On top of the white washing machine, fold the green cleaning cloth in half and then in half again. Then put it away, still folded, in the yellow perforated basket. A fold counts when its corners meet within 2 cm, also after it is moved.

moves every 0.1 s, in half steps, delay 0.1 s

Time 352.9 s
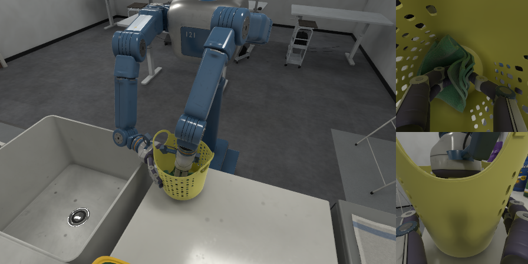C541 R486647370583507445445500416126t500416641i512581642m488580643e445571446 L492655368489599512524491597026t500521645i512480646m488476646e527545423

hold
hold
Lt500501500
hold
Li500499500
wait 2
L500500508499500499500
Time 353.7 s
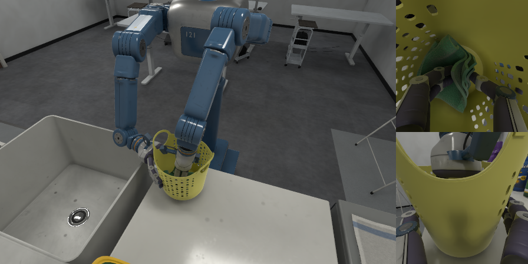C541 R486647370583507445445500416126t500416641i512581642m488580643e445571446 L492655368489599512524491597027t500522645i512479646m488476646e527546423

L499504507497500497500
L499504507497500494500
L500504508
L500504508497502497500
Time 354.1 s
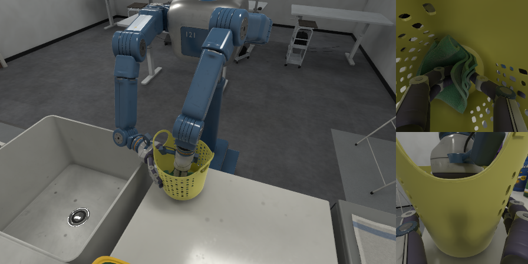C541 R486647370583507445445500416126t500416641i512581642m488580643e445571446 L491656368492599511523491597027t500522645i512480646m488476646e526546423

hold
L501502507499500499500
hold
hold
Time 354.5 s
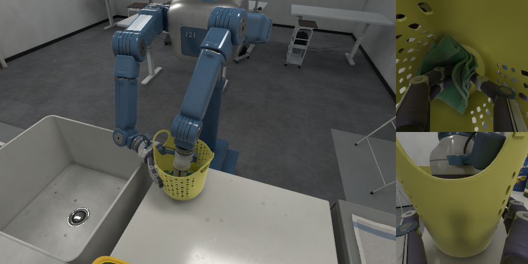C541 R486647370583507445445500416126t500416641i512581642m488580643e445571446 L492657368493599509523493597027t500522645i512480646m488476646e525546424

Li500499501m500499501
hold
L500502506499500501500
L500502503496500501500
L499502501494502503500
L500502500494502503500
